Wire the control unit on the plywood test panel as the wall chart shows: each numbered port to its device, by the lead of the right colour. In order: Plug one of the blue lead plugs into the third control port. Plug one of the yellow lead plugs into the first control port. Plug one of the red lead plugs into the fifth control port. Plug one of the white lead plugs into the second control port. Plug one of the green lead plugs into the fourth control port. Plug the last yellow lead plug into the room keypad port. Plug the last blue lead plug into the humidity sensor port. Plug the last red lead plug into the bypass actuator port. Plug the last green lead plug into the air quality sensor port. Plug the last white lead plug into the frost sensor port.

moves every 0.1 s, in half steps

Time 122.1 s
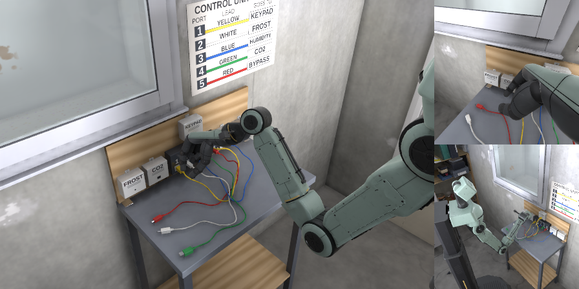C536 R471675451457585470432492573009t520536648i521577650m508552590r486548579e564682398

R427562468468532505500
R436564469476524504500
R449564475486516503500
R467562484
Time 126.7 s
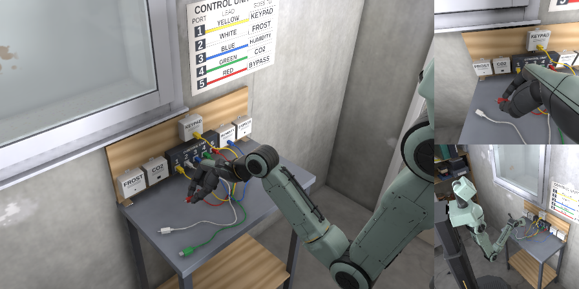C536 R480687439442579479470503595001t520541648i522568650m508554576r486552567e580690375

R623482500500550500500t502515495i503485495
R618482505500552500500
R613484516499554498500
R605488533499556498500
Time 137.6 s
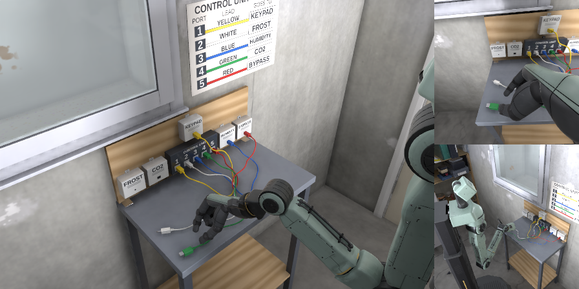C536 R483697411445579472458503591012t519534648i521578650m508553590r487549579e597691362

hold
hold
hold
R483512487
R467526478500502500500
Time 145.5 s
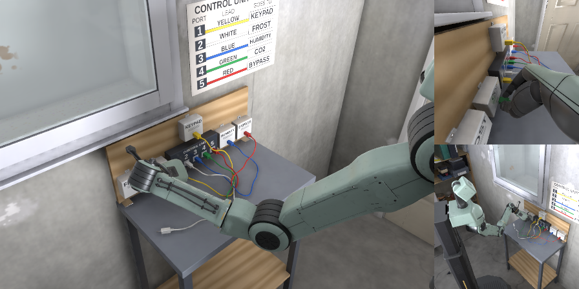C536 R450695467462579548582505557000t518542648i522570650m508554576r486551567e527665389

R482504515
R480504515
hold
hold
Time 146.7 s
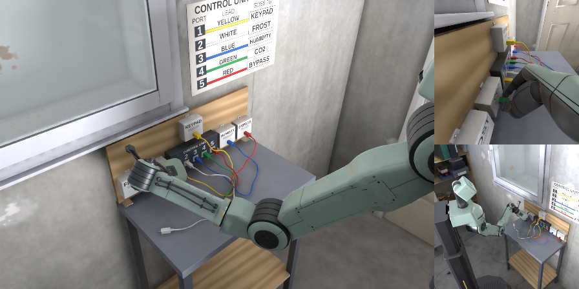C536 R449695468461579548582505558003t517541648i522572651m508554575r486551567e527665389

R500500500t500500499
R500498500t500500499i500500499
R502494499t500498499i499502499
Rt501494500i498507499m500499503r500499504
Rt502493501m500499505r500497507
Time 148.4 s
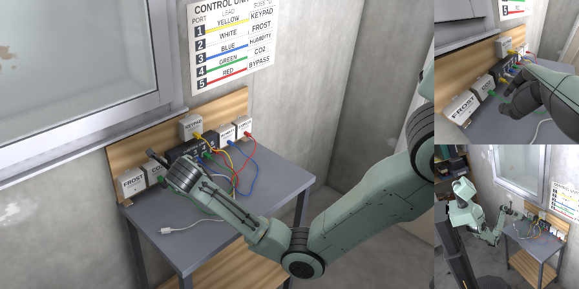C536 R458682449446579530554505584009t519536649i521577651m508552589r487548580e549681379

R526508442503448501500
R526512442501448502500
R526526440500450500500
R523538443500456500500
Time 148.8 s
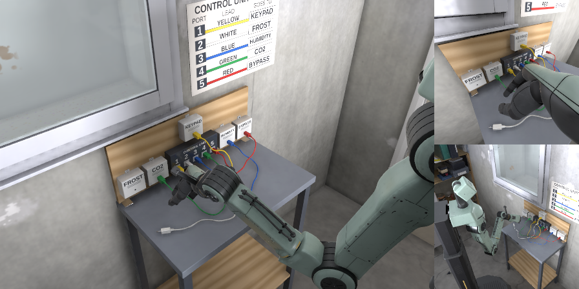C536 R464685433439579505512503599009t519536649i521576650m508552589r487548579e567688374

R515546463500472500500
R509552482500486500500
R502546493498494501500
R499532498
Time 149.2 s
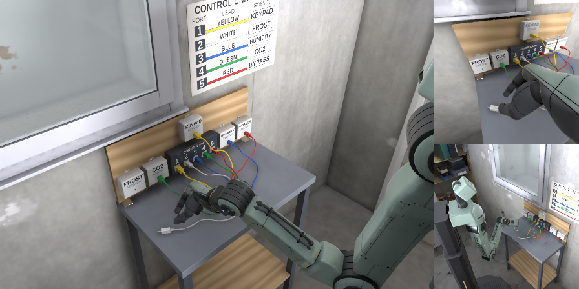C536 R466695427439579496498503600009t519536649i521576650m508552589r487548579e578690371

R500516500
hold
hold
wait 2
R480512498
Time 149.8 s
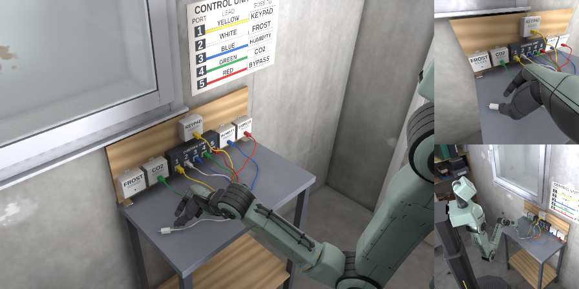C536 R466697427438579496498504600009t519536649i521576650m508552589r487548579e578690370

R462526494502498499500
R461534492
R473538495
R487532498
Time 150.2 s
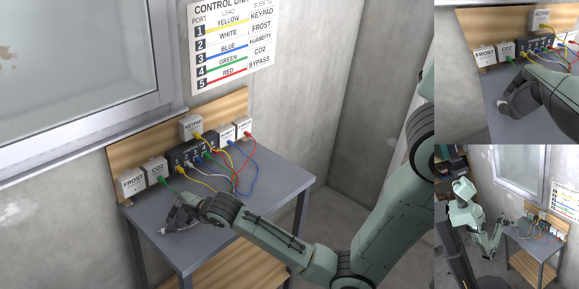C536 R459705425439579496497503600009t519536649i521576650m508552589r487548579e575690371

R496524499
R500514500
hold
hold
Rt500501500i500497500
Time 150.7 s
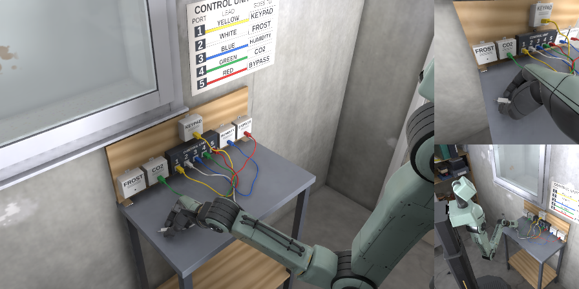C536 R458707425438579496497503600009t519536649i521576650m508552589r487548579e575690371

Rt500504500i500494500
hold
Rt500504500i501493500
Rt500504500i501494500
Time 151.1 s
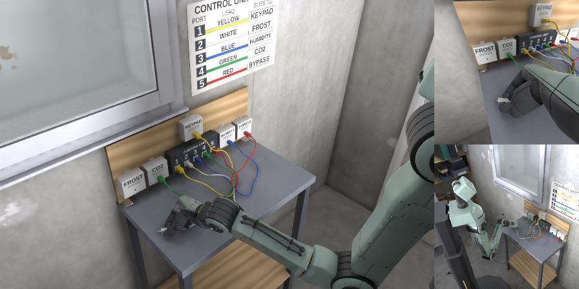C536 R458707426438579496497503600003t520539649i521570651m508552589r487548579e575690371

Rt500504500
Rt500505498i501493497m500500499
Rt501511496i502488495m500500497r500500497
Rt501517494i503483493m500500496r500500496
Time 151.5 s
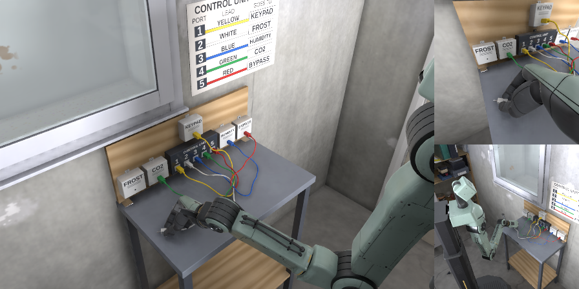C536 R458708425439579496497503600001t520540648i522567650m508552588r487548579e575690371

Rm500500496
Rm500500496r500500497
Rt500516495m500500496r500500497
Rm500500496r500500497
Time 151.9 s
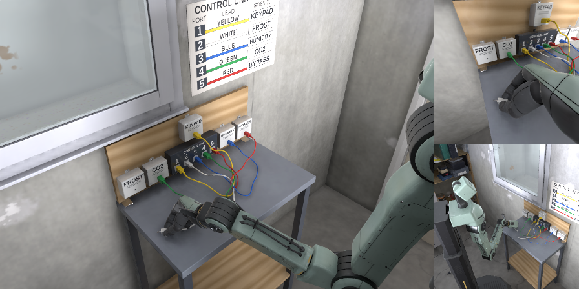C536 R458708425439579496497503600000t521541648i522567650m508552583r487548575e575690371

R501498502500502500500m500500496r500501497
R500476500500506500500m500500496r500501497
R497450499500510500500t501514496i502487495m500500496r500501497
R494436502502526499500t501512497i501489496m500501497r500501497
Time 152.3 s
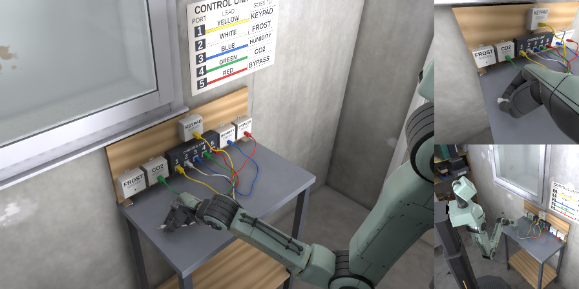C536 R458702426438579499502503600000t519541648i522567650m508552578r487550570e573689371

R489436506500544500500t502513496i502487495
R480442509500552500500t502515495i502485494m500501499r500501498
R476454515500554500500t502516495i502484494r500502499
R471466521499554498500
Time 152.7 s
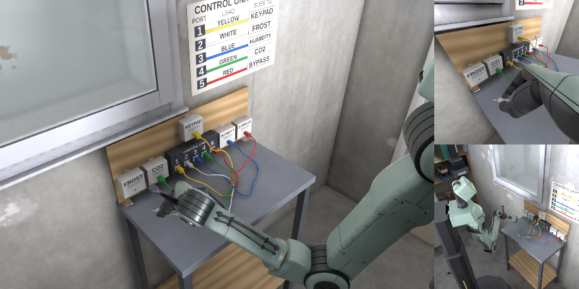C536 R455690429441578521538503593000t520541648i522567650m508554576r487551567e556684372

R467474526499554498500
R464480530502550499500
R462486530502548499500
R462494532500540500500
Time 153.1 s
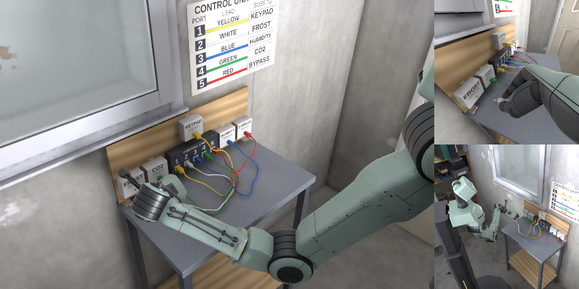C536 R448686436454578542570503571000t520541648i522567650m508554576r487552567e534673375

R463502534500532500500
R464508536497528499500
R468518535497518499500
R474532528500506500500
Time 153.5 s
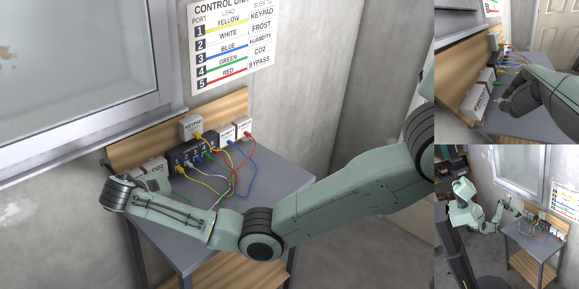C536 R440688444465579550584503555000t520541648i522567650m508554576r487552567e519660379

R482538521
R489532512
R496520506
Rt503515496i503485495
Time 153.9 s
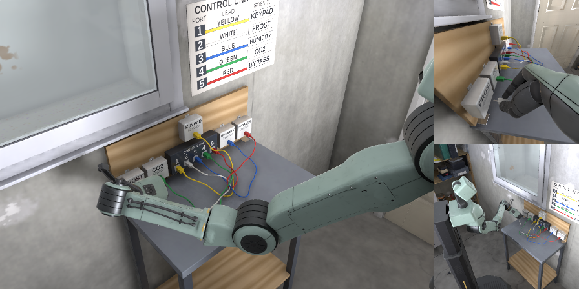C536 R437695448465579551584503554000t520541648i522567650m508554576r487552567e517657381

Rt503510497i502490497
Rt502506498i501493498
hold
hold
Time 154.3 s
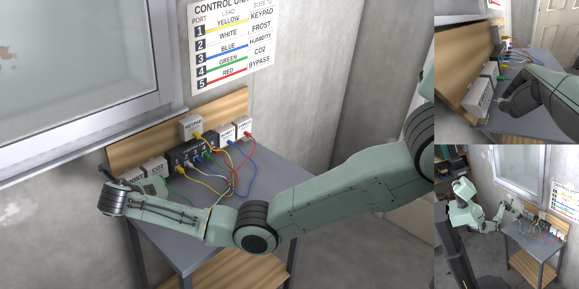C536 R437695448464579551584503555001t520541648i522568650m508554576r487552567e518658381

hold
hold
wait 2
R495500504500498500500
R490500508500494500500
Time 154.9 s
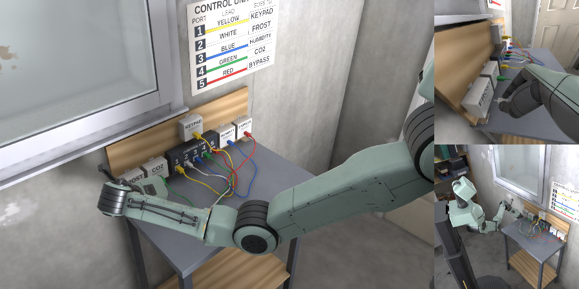C536 R437695448464579550583503555001t520540648i522568650m508554576r487552567e517658381

R490500508
R492500507
R494500506
R496500506
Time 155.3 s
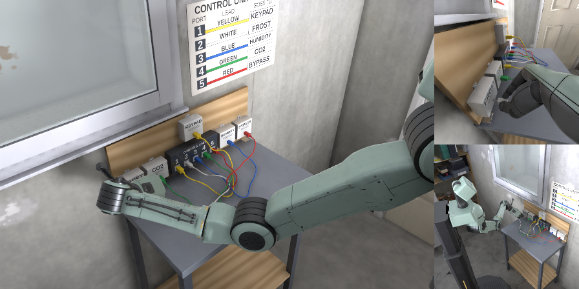C536 R435695450463579550582503557001t520540648i522568650m508554576r487552567e516656382

R496500506
R494500506
hold
Rt501508498i501491497
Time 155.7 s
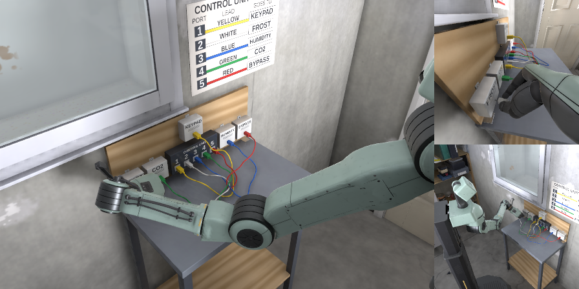C536 R434695451463579550582503557001t520541648i522568650m508554576r487552567e515655383

Rt502510497i502489496
R499500504t502511497i502488496
Rt502513496i502486495
R499500503t503515496i503485495
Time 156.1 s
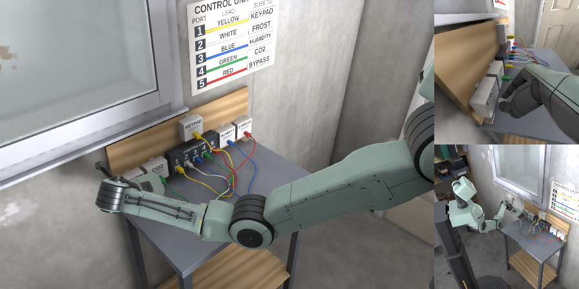C536 R434695451463579550582503557000t519541648i522568650m508554576r487552567e515655383

Ri503484494
Rt505524491i505475489m500500501r500499501
R497500503t506533485i507465482
R493500505t506534485i507465482
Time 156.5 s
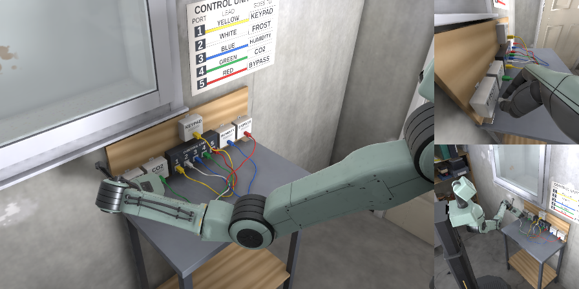C536 R434695451463579550582503557000t519543648i522568650m508554576r487551568e515655383

R490502508t506534485i507464482r500500499
R489502510i507464481m500500499
R488502508498500501500
R485504512
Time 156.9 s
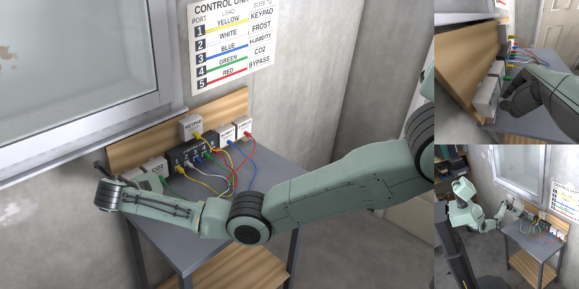C536 R433695452464579549583503556000t519544647i522568650m508554576r487551567e513652383

R483504512
R484504514
R487504511
Rt506532486i507463481
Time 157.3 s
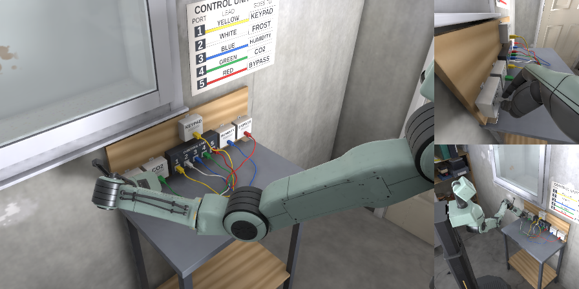C536 R432695453464579549583503556000t518544647i522568650m508554576r487551567e512650384

hold
hold
R497504503
R501502497
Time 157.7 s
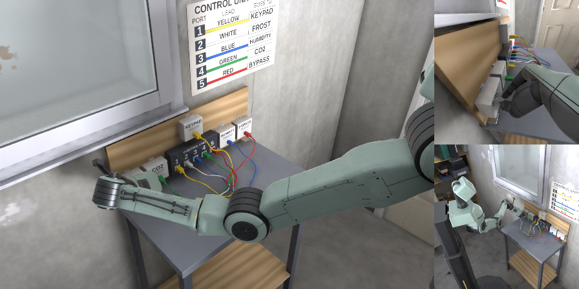C536 R432695453463579549583503556000t518544647i522568650m508554576r487551567e512651384

R505502496
R505502496t504526490i505471487
Rt501509497i502490497
R501500497t499500500i499500500
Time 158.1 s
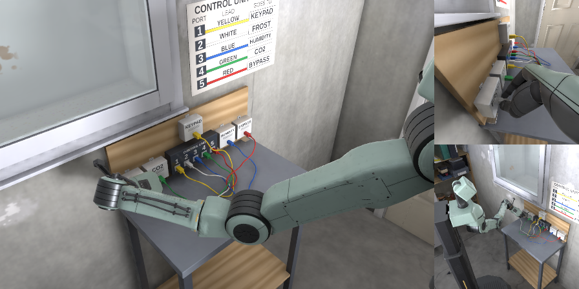C536 R432695452463579549582503557000t519543648i523569651m508554576r487551567e514653384

Rt499500500i499501500
R502498499t499500500
R502496499t500500499i500500499
R502494499t500498499i500502499
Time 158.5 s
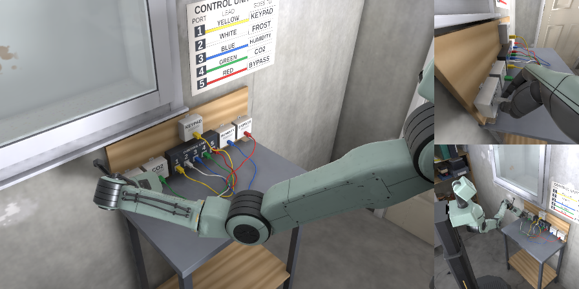C536 R432695452463579549582503557002t518541648i522571651m508554576r487551567e514653384

Rt500494500i499507499m500499503r500499504
Rt501493500i499508499m500500505r500497507
R501498502t501496501i499504500m500497507r500497508
Rt501500501m500499508r500499507
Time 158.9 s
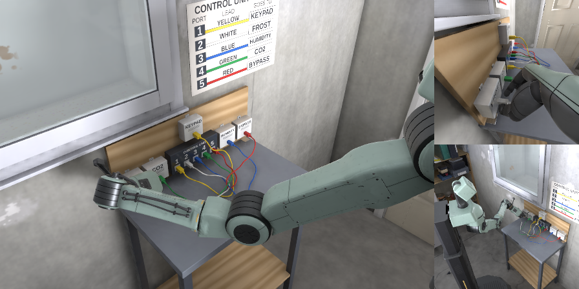C536 R433694452463579549582503557011t519535648i521578650m508551582r487548575e514653384

Rm500501505r500500505
R500500500i500499500m499502504
R502488495t500495500i499504500m499500503r500500502
R509468488t500492500i499508500m500500503
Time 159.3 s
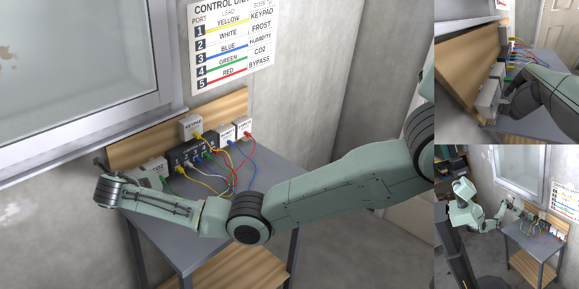C536 R433693452463579549582503557011t519535649i521578650m508553587r487548579e514653383

R516450480500498500500t500489500i499510500m500500502
R520440467500494500500t500490500i499510500
R522438460500488500500m500500501
R520450459502478499500
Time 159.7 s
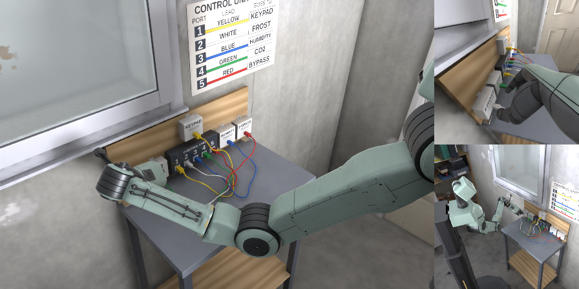C536 R437679444459579546578504563030t519522649i519590650m508553589r487548580e518659380

R518460462502470499500
R520466461500464500500
R519468457500458500500
R520468453502454499500
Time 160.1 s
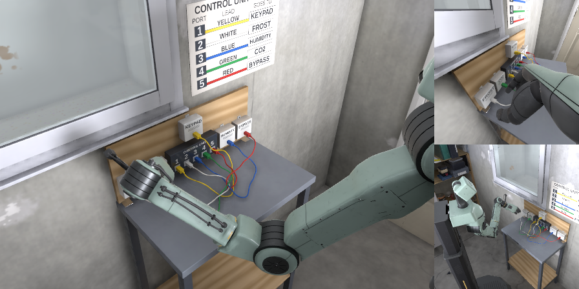C536 R441671434448579532556503583031t519522649i519591650m508553590r487548580e529669376

R521468450502452499500
R520470448500454500500
R517470452500460500500
R515472459500468500500
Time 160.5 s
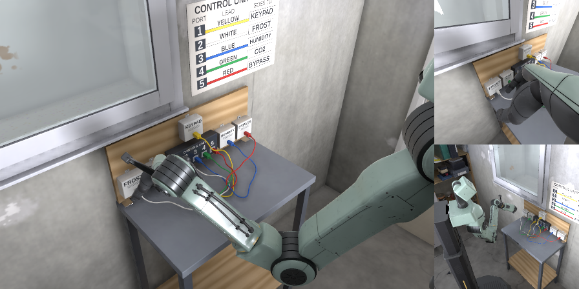C536 R445664422440579514526503597031t519522649i519591650m508553590r487548580e538676374

R512480466500480500500
R509486476498488501500
R504494488
hold
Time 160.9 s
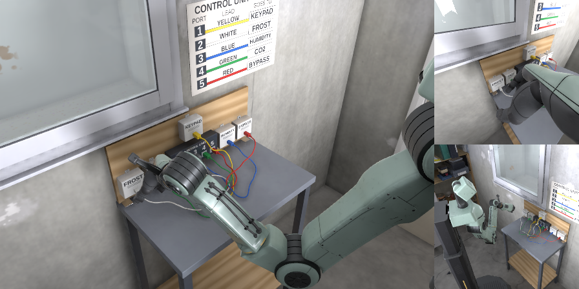C536 R446661417439579509518503598031t519522649i519591650m508553590r487548580e541677373

hold
hold
hold
hold
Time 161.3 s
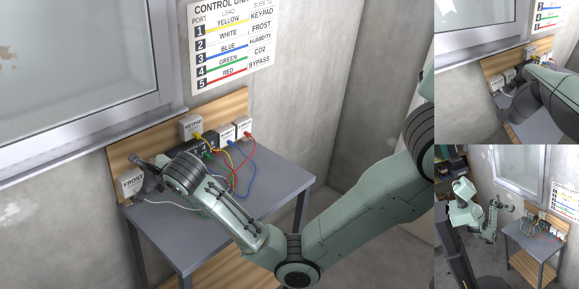C536 R446662417439579508518503598031t519522649i519591650m508553590r487548580e541677373

hold
hold
hold
hold
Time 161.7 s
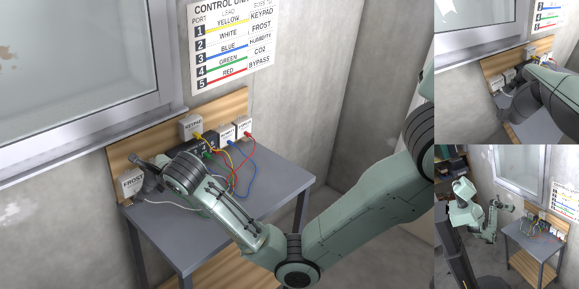C536 R446662418439579508518503598031t519522649i519591650m508553590r487548580e541677373

done
